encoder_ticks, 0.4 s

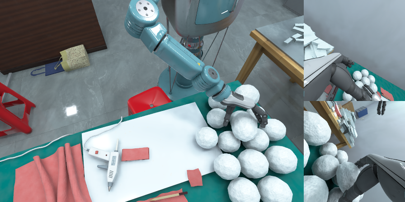R joints 85 41 -108 80 -15 -5 73, 652 -165 113, 52 7 -85, 46 81 35, 96, tips 15 -12 123, 21 106 124, 4 106 125. L joints 78 47 -64 120 43 -57 134, 569 73 363, 28 -88 -39, -86 -41 30, 96, tips 15 12 123, 21 -106 124, 4 -106 125. Torso joints 258. Camera 807 -550 677, -54 17 -83, 34 94 -3
3013,2512,823,2963,1879,1992,2880,96,15,-12,123,21,106,124,4,106,125,2933,2586,1325,3416,2543,1394,3570,96,15,12,123,21,-106,124,4,-106,125,258

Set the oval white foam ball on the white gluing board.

2984,2496,851,2926,1868,2007,2873,96,15,-12,123,21,106,124,4,106,125,2933,2586,1325,3416,2543,1395,3570,96,15,12,123,21,-106,124,4,-106,125,258
